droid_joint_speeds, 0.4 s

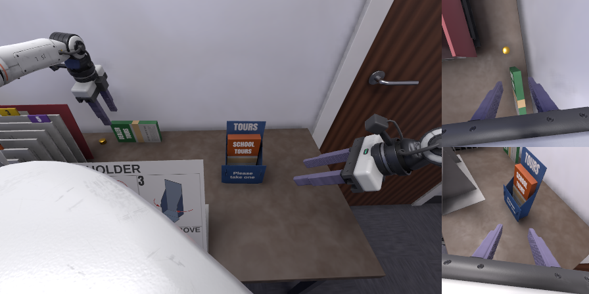R joints 66 15 -66 73 -88 68 -46, 521 91 928, -4 67 -74, 100 7 1, 60. L joints 80 92 -89 62 -89 73 100, 334 755 903, 11 13 -98, 75 64 17, 60. Torso joints 371. Base. Head 40 45. Camera 132 52 1343, 54 45 -71, 64 -77 0

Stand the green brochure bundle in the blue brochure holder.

[0.00, 0.00, 0.00, 0.00, 0.00, 0.00, 0.00, 0.53, -0.02, -0.04, -0.01, -0.09, -0.03, -0.03, -0.04, 0.53, 0.000, 0.000, 0.000, 0.000, 0.00, 0.00]
